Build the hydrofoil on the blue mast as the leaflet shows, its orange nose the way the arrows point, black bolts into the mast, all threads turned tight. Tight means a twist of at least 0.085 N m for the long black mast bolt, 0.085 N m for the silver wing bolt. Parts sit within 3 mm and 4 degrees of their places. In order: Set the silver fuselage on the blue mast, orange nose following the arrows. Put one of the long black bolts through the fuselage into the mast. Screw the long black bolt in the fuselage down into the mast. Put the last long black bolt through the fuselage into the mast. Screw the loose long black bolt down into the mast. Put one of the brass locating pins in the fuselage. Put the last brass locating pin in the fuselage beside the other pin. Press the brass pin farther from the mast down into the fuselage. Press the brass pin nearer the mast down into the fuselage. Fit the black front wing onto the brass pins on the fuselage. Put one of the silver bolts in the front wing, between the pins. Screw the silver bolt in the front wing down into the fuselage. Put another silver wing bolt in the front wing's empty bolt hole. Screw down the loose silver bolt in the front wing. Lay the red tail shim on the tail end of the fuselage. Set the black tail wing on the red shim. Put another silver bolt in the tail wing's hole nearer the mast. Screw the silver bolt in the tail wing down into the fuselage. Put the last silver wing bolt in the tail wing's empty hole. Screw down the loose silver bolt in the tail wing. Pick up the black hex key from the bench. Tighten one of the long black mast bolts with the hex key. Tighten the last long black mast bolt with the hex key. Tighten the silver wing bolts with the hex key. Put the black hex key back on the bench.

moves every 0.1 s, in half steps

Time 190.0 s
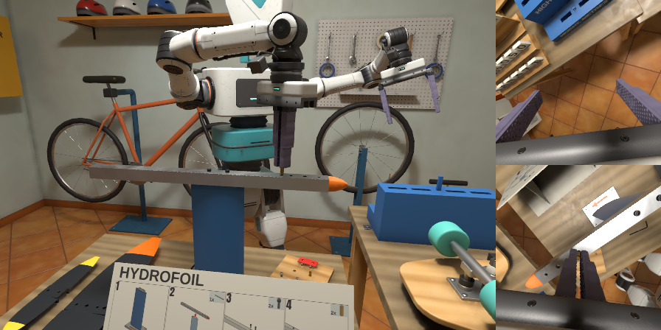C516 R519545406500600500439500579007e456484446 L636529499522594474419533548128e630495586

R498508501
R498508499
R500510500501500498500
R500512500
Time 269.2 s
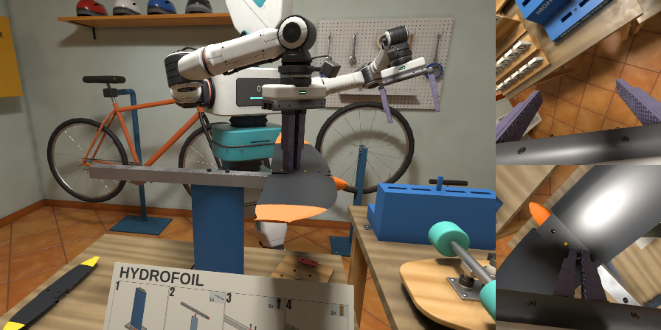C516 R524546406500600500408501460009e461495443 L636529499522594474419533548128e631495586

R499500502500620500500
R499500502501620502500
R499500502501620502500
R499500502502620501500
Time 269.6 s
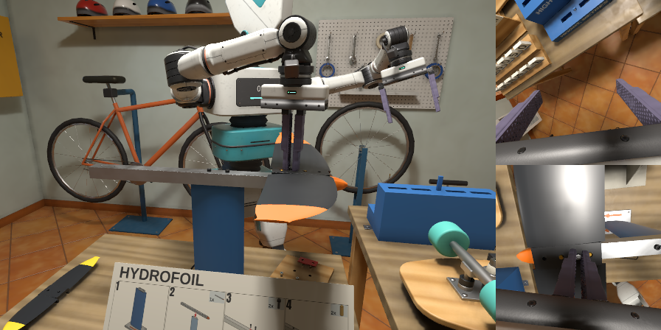C516 R524546406500600500412500547009e461495443 L636529499522594474419533548128e631495585

R500500500500618500500e498490501
R500500500500618500500
R500500500501620502510
R500500500502620501507
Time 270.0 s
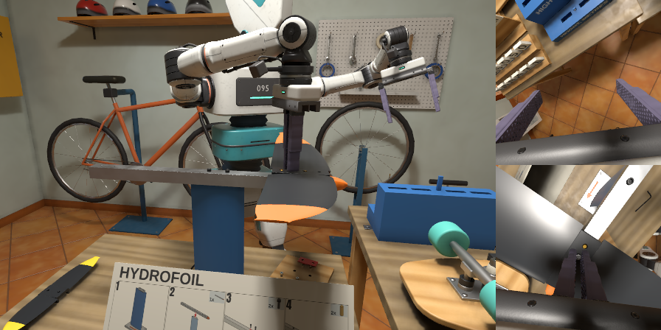C516 R524546406500600501482499598009e461493443 L636529499522594474419533548128e631495586

R500500500500604500500
R500500500500520500500
R500500500500430500500
R500500500500388500500
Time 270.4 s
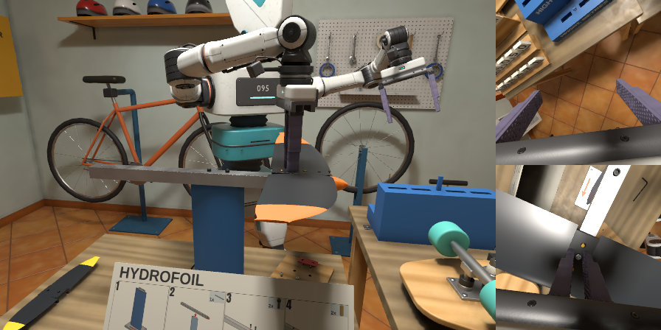C516 R524546406500600501477500597016e461493443 L636529499522594474419533548128e631495586

R500500500500380500500
R500500500500380500500
R500500500498380499500
R500500500499380498500
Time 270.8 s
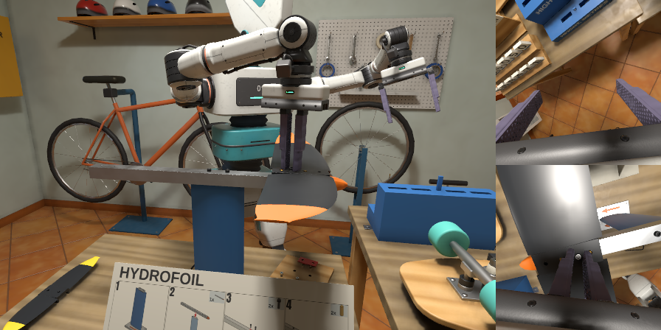C516 R524546406500600500409500542016e461494443 L636529499522594474419533548128e631495586

R500500500501380498500
R500500500500380500500
R500500500500380500500
R500500500500380500500
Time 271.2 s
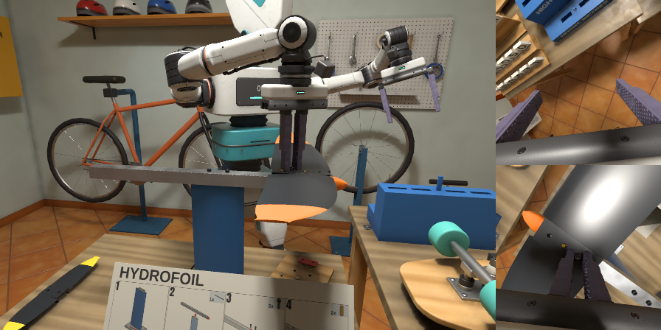C516 R524546406500600501410500456016e461495443 L636529499522594474419533548128e631495586

R500500500498380499500
R500500500499380498500
R500500500501380498500
R500500500500380500500
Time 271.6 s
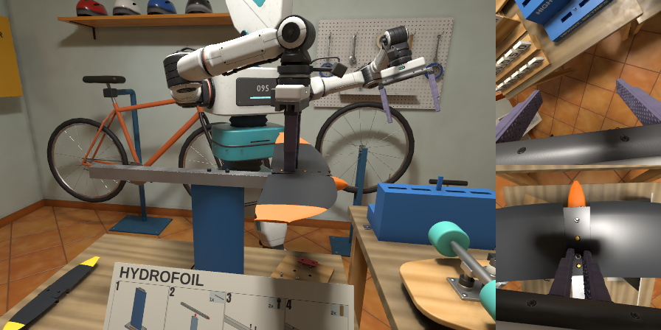C516 R524546406501600501479501402016e461496443 L636529499522594474419533548128e631495586

R500500500500380500500
R500500500500380500500
R500502500500380500500
R500502500500380500500
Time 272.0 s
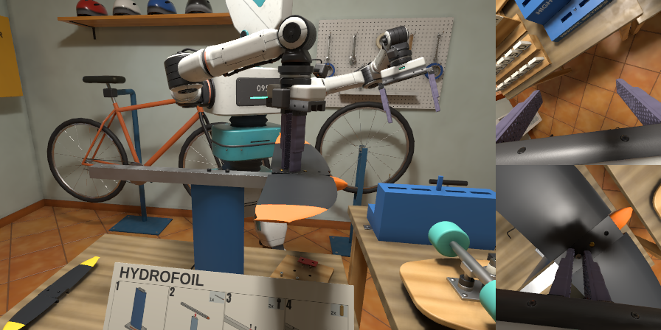C516 R524546406500600501563500423016e461496443 L636529499522594474419533548128e631495586

R500500500500380500500
R500498500501380498500
R500500500501380498484
R500500500498380499500
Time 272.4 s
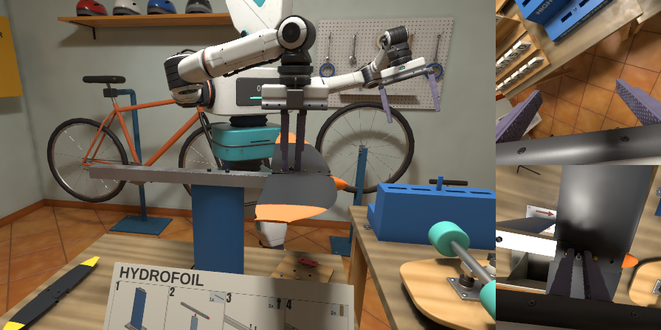C516 R524546406501600501600499501016e461497443 L636529499522594474419533548128e631495586

R500500500498388499500
R500500500500430500500
R500500500500474500500
hold
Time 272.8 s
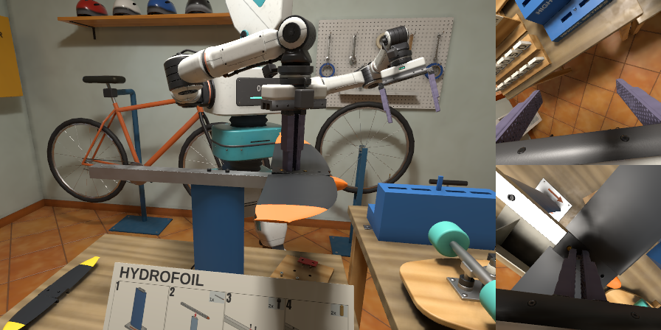C516 R524546406501600500590499543008e461497443 L636529499522594474419533548128e631495586

hold
hold
hold
R500500500500550500500
R500500500500600500500
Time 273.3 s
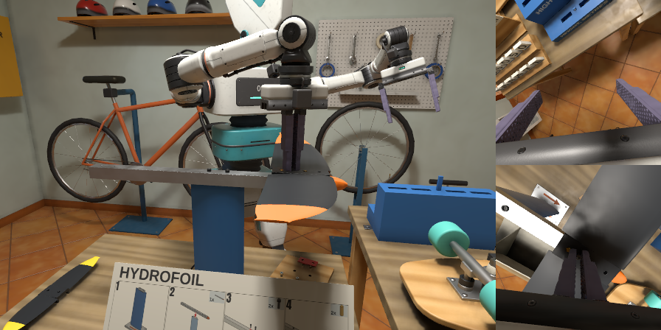C516 R524546406501600500598499519008e461497443 L636529499522594474419533548128e631495586

R500500500502618501500
R498500499502620501500
R498500499499620502500
R498500499499620502500
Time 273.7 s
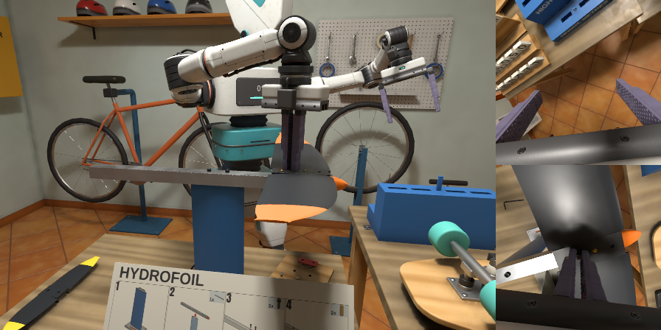C516 R524546406500600500576500435008e461497443 L636529499522594474419533548128e631495586

R498500499502620501500
R498500499502620501500e499492502
R498500499499620502500
R498500499499620502500
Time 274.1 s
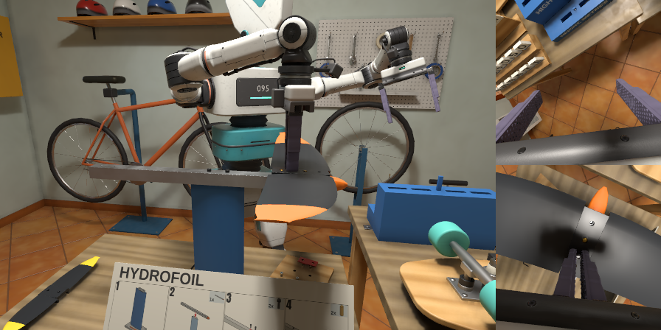C516 R524546406500600500497500400008e461496443 L636529499522594474419533548128e631495586

R498500499500620500500
R498500499500620500500
R498500499501620502500
R498500499501620502500
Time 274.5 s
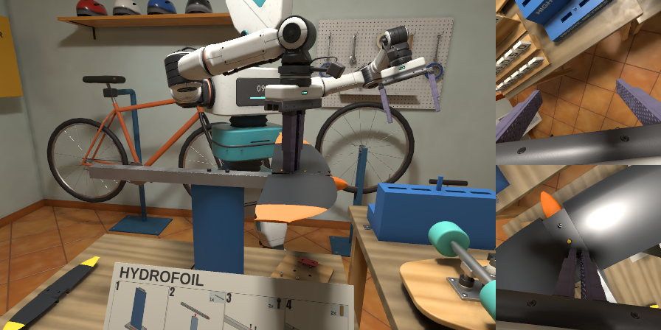C516 R524546406500600501420501440008e461495443 L636529499522594474419533548128e631495586

R498500499499622502500
R498500499500622500500
R500500500500620500500
R499500502499620502500
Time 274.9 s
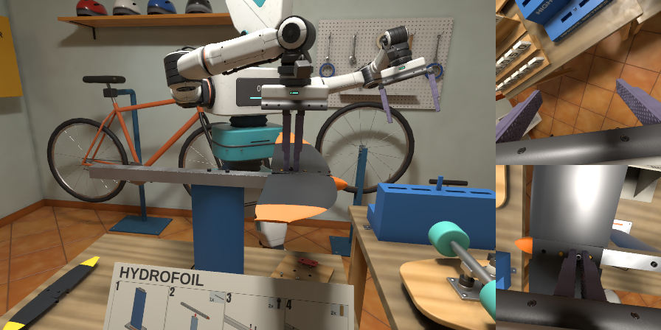C516 R524546406501600500403501526009e461495443 L636529499522594474419533548128e631495586

R499500502499620502500
R500500500502620501500
R498500499502620501500
R498500499500622500500
